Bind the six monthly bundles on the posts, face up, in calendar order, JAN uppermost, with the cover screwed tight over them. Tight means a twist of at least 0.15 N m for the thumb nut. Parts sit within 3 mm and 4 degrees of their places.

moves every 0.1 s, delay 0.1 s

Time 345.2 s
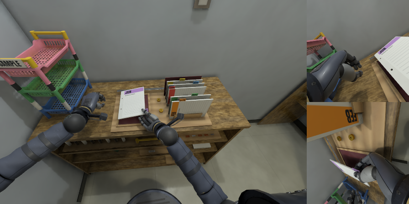C549 R487631352432488573513595527000t514539624i521555625m504553625r488551620l472552609e559634248 L430626363508582556507556417008t515465624i521442626m504442625r488441622l472439609e378598252 E492548

R499501500501500500500e494500496
R499501500501500499500e491501493
R500502500501500499500e491501493
R501503500
R500504500501500500500t504531484i491483491r501495498
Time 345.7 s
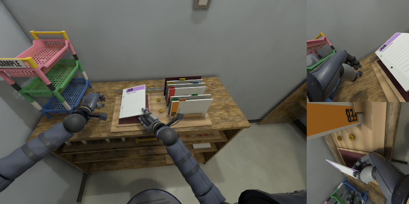C549 R486632352432488573514595528000t517538624i528553625m504553625r488552620l472552609e557634246 L430626363508582556507556417008t515465624i521442626m504442625r488441622l472439609e378598252 E492548

R500505500
R500506499
R500504499
R500503500
hold
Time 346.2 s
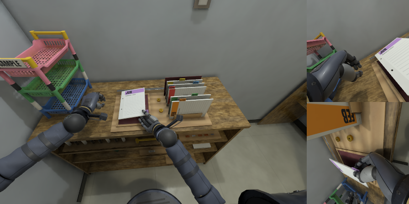C549 R486634352432488573514595528000t517539624i524555625m504553625r488550620l472552609e556634245 L430626363508582556507556417008t515465624i521442626m504442625r488441622l472439609e378598252 E492548

hold
hold
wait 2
R500497500t504530485i496479490
R500494500500500501500
R500491500500500502500
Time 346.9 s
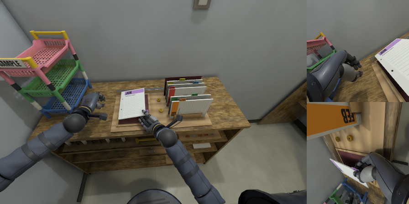C549 R486634352432488573513595528000t517540624i521555625m504553625r489549619l472552609e556635245 L430626363508582556507556417008t515465624i521442626m504442625r488441622l472439609e378598252 E492548

R500489500500500503500i498480491
R500489500500500503500
R500492500
R501496500
R501498500501500501500t502530485i496480490
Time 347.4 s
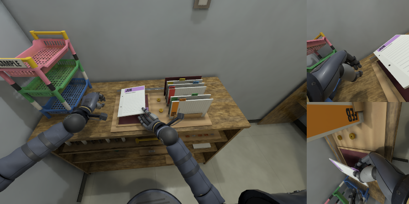C549 R486629352433486573510596528000t517539624i524555625m504553625r488550620l472552609e556635245 L430626363508582556507556417008t515465624i521442626m504442625r488441622l472439609e378598252 E492548

hold
hold
Ri499481491
hold
hold
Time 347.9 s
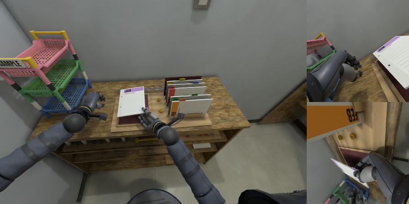C549 R487629352433486573510595528000t516539624i523555625m504553625r488550620l472552609e556635245 L430626363508582556507556417008t515465624i521442626m504442625r488441622l472439609e378598252 E492548

R499500499501500499500i497480490
R499501499501500497500
R499502499502501495500e500500500
R499503499502501494500
R499503499502500495500
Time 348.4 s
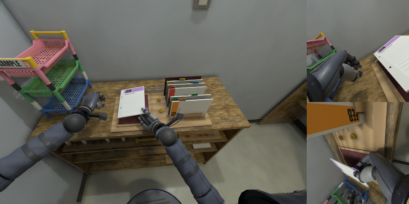C549 R486630351433489573517594530000t516539624i521555625m504553625r489549619l472552609e555635245 L430626363508582556507556417008t515465624i521442626m504442625r488441622l472439609e378598252 E492548

R499501499502500497500
R500500499
hold
hold
hold
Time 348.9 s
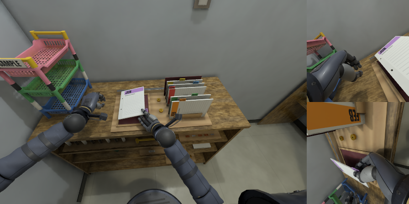C549 R486631351432490573520593531000t516539624i521555625m504553625r489549619l472552609e555635245 L430626363508582556507556417008t515465624i521442626m504442625r488441622l472439609e378598252 E492548

hold
hold
hold
R500500500
R500502500
R501503501t502530486i499481491
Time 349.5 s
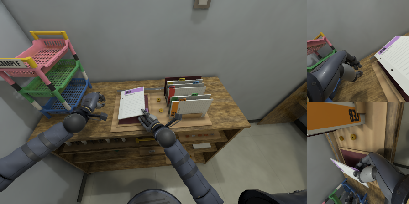C549 R486631351432490573519593531000t516539624i521555625m504553625r489549619l472552609e555635245 L430626363508582556507556417008t515465624i521442626m504442625r488441622l472439609e378598252 E492548

R501504501500499500500
R500505500
R500506499i503483493
R500505499
R500503500i502482492
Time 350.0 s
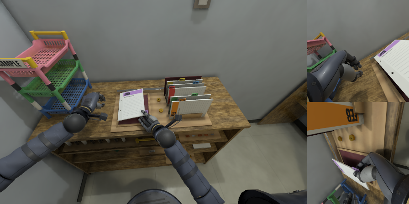C549 R486634351431490572519593531000t517540624i522555626m504553625r489549619l472552609e556635244 L430626363508582556507556417008t515465624i521442626m504442625r488441622l472439609e378598252 E492548

Rt500529485i497479490
hold
R501500500
hold
hold
hold
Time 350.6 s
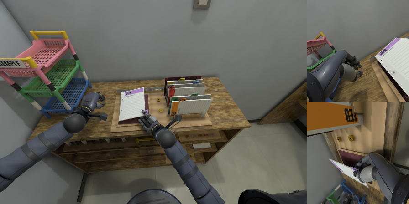C549 R486635351431490572519593531000t517539624i523555625m504553625r488550620l472552609e556635244 L430626363508582556507556417008t515465624i521442626m504442625r488441622l472439609e378598252 E492548

R500500500t499516494i498489496m500497499r500499499
Rt501500500i500499500m500499500r500499500
Rt500499500i500502500m500502500r500502500l500502500
Rt500498500i500503500m500503500r500503500l500503500
Rt500498500i500504500m500505500r500505500l500505500
Rt499494499i500505499m500507500r500508501l500508500
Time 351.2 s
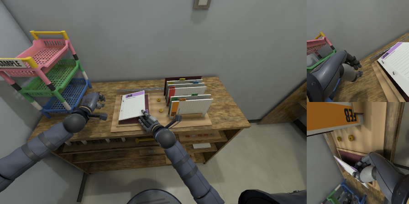C549 R486635351432490572519593531007t517536625i523559626m504556625r488553619l472554609e556635244 L430626363508582556507556417008t515465624i521442626m504442625r488441622l472439609e378598252 E492548

Rt498494500i499504499m500506500r500508501l500510500
Rt498496500i499504499r499507502l501507500
Ri498502499r499506501l500505500
R500501500499500500500t499500500i498501500r499506501l500502500 L500500500
Ri498499500r499505501
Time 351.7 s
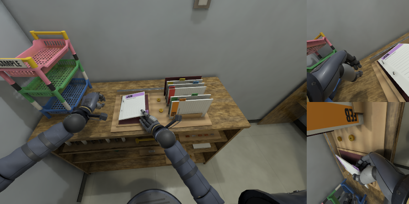C549 R486634351432490572519593531018t515531625i521565625m504562625r488560621l472565609e556635245 L430626363508582556507556417008t515465624i521442626m504442625r488441622l472439609e378598252 E492548

Rr499505501
R501502499499500499500i500498500r499505501
R501502498497500497500i500498500r499505501
R501503498495500495500
R502504498491500492500i500497500r499505501
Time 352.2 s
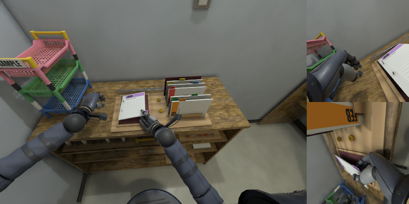C549 R486634351431497573524594526017t515531624i520564625m504562625r488562622l472565609e555635246 L430626363508582556507556417008t515465624i521442626m504442625r488441622l472439609e378598252 E492548

R502504498488500488500i501497500
R502505498486500486500e489498521
R502504498485500485500e487497525
R502503499484500485500e486495529
R503502497485500486500r500501500e490494529
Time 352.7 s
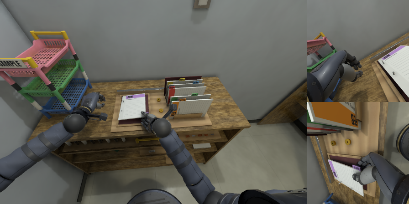C549 R487638350435530569545589503016t515531624i521562626m504562625r487566622l472565609e548633257 L430626363507582556507556417008t515465624i521442626m504442625r488441622l472439609e378598252 E492548

R505500494488500488500r500499500
R509497491491499491500r500498500
R514493488495498494500r501497499
R518486489501494496500t500504499i500498499m500499500r501491499l500493500
R520479492505489498500t501514496i500493498m500497499e526501502
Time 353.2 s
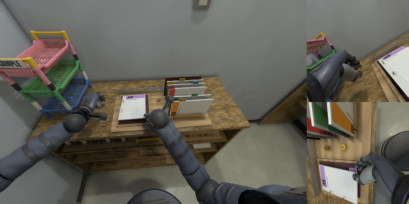C549 R494634344437548561559581497014t515533624i521561625m504562625r488560622l472562610e549632263 L430626363508582556507556417008t515465624i521442626m504442625r488441622l472439609e378598252 E492548

R521470498509484498500t503524491i499487496m500494498r500497500l500498500e533499509
R522462504512479497500t504528487i499485494m500492496e540494517
R521458508514476497500t499494502i500503501m500500501r500502500e546488523
R521456510515475497500m500503502e546484524
R522457511515475496500t500488504i500503501e543482522
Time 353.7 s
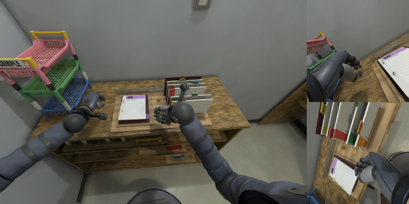C549 R504615346420541544557575535000t515542621i521557624m504558625r488559621l472562610e571628272 L430626363508582556507556417008t515465624i521442626m504442625r488441622l472439609e378598252 E492548

R524459513515475496500t500493503i500502501
R530465517515476494500t500496502
R537473522516478491500
R545482527517480489500
R552490531518481487500
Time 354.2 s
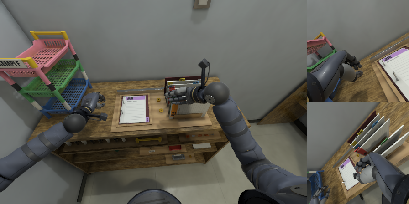C549 R521599356412544520542551575010t515534625i521559625m504559625r488559621l472562610e594616279 L430626363508582556507556417008t515465624i521442626m504442625r488441622l472439609e378598252 E492548

R556494534519482485500
R557495535519483484500
R557496535519483484500
R558496534519483484500
R556498532518484485500
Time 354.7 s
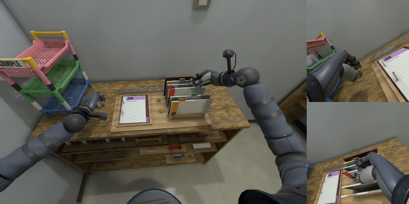C549 R552597374423562510523512597010t515534625i521559625m504559625r488559621l472562610e611601278 L430626363508582556507556417008t515465624i521442626m504442625r488441622l472439609e378598252 E492548

R553502530517485486500
R545508524514488489500
R536512517510492492500
R525513510506495495500
R515512505
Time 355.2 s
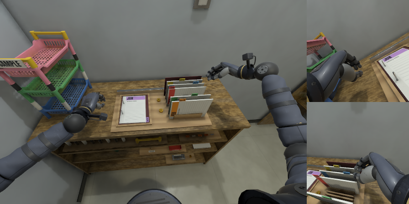C549 R575602386432573511503487599010t515534625i521559625m504559625r488559621l472562610e612597281 L430626363508582556507556417008t515465624i521442626m504442625r488441622l472439609e378598252 E492548

R507509501
R502505500
hold
R500500500
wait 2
R497503500
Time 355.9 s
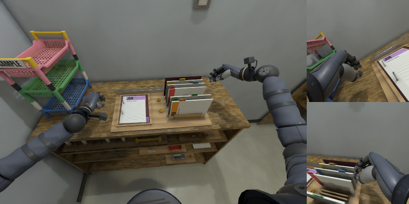C549 R577604386432573511503487599010t515534625i521559625m504559625r488559621l472562610e612598281 L430626363508582556507556417008t515465624i521442626m504442625r488441622l472439609e378598252 E492548

R492507501
R487513501
R484516502501501500500
R484517502
R485515502
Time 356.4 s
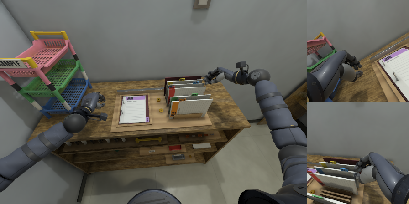C549 R570611387433573512504487599010t515534625i521559625m504559625r488559621l472562610e609601280 L430626363508582556507556417008t515465624i521442626m504442625r488441622l472439609e378598252 E492548

R488513502
R491510502
R494507501
R495506500
R496505501m500502501
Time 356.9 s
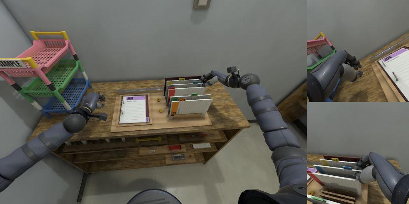C549 R566614388433573513504486599007t516536624i521559625m504557624r488559621l472562610e607604281 L430626363507582557507556418008t515465624i521442626m504442625r488441622l472439609e378598252 E492548

hold
Rt499497500
Rm500504502
Rt499502500i500497500m500499501r500496500l501495500
Ri500496500m500497501l501494500
Rt499503501i500495500m500501501r500495500l500494500
Rt499498500i500495500m500502500r500495500l500495500
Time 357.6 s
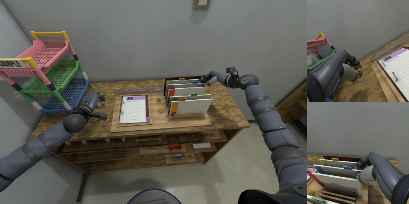C549 R566615388433573513504486599003t515537624i521556625m504555625r488556621l473557610e607604281 L430626363508582556507556417008t515465624i521442626m504442625r488441622l472439609e378598252 E492548

Ri500495500r499500500
R499502500t501508498i500497499m500498500r500499499l500496500
Rt502520493i499492496m500495499r500497499
Rt504531486i499487493m500493497r501496498
Rt504532484i499484492m501491495r501495498
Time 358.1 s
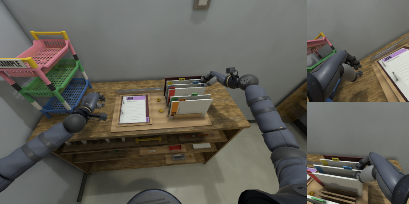C549 R566615388433573513504486599000t515539624i521554625m504554625r487555622l472551610e607604281 L430626363508582556507556417008t515465624i521442626m504442625r488441622l472439609e378598252 E492548

Ri499483492m501490495r501494498
Rr501495498
hold
Rr501494498
R499500500499500499500
R498496500499500497500
R495489500500500494500
